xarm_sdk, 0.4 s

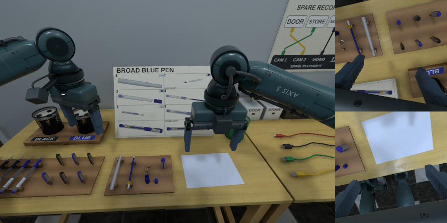R 398 -125 152, 0 0 -100, 0 -100 0, 110. L 459 213 181, 0 0 -100, 41 91 0, 87. Base. Camera 119 -3 437, 84 -3 -54, -4 -100 0
right.set_servo_cartesian([397.5, -125.5, 152.0, 180.0, 0.0, 0.0])
right.set_gripper_position(850)
left.set_servo_cartesian([459.1, 212.5, 180.6, 179.9, -0.1, 155.9])
left.set_gripper_position(673)
base.move(0.0, 0.0, 0.0)

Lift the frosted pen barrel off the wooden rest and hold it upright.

right.set_servo_cartesian([397.4, -125.2, 152.0, 180.0, 0.0, 0.0])
left.set_servo_cartesian([453.9, 192.5, 152.0, 179.5, 0.1, 107.2])
left.set_gripper_position(275)
base.move(0.1, 0.0, 0.0)
